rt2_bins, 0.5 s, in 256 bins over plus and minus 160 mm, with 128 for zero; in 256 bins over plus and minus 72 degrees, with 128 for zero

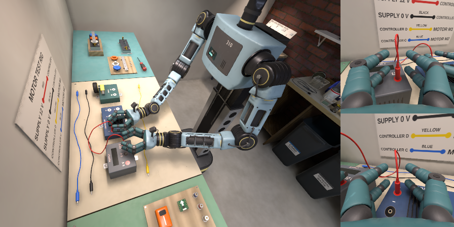R 622 58 87, 95 30 0, 30 -95 0, 31, tips 19 -24 131, 19 23 131, -19 23 131, -19 -23 131. L 585 175 115, 98 -21 0, -21 -98 1, 30, tips 18 24 131, 19 -23 131, -19 -23 131, -19 23 131. Base. Camera 624 528 703, -36 -57 -74, -92 35 18

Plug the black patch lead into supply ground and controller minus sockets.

0 122 126 128 128 128 128 183 128 130 128 128 126 128 128 126 128 128 130 128 121 130 128 128 128 128 186 128 126 128 128 130 129 128 131 128 128 124 128 128 128 128
